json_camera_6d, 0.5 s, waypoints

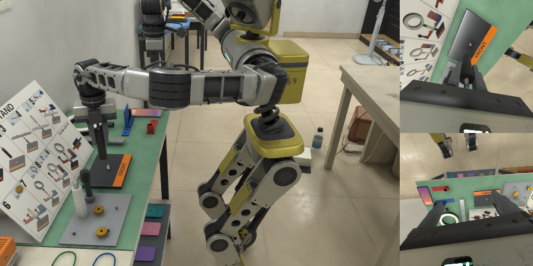R -135 -183 1030, -1 86 52, 12 52 -85, 110. L -293 19 974, -1 86 52, 97 -11 21, 24. Base. Camera 1472, 1 -86 -52
{"right": {"position": [-0.135, -0.183, 1.030], "rotation": [0.993, -0.049, 0.105, 0.115, 0.516, -0.849], "gripper": 0.110}, "left": {"position": [-0.293, 0.019, 0.974], "rotation": [-0.234, -0.505, 0.831, 0.972, -0.110, 0.207], "gripper": 0.024}, "base": [0.000, 0.000, 0.000]}

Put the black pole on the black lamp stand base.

{"right": {"position": [-0.135, -0.183, 1.030], "rotation": [0.993, -0.049, 0.105, 0.115, 0.516, -0.849], "gripper": 0.110}, "left": {"position": [-0.293, 0.036, 1.010], "rotation": [-0.244, -0.504, 0.829, 0.970, -0.114, 0.215], "gripper": 0.014}, "base": [0.000, 0.000, 0.000]}
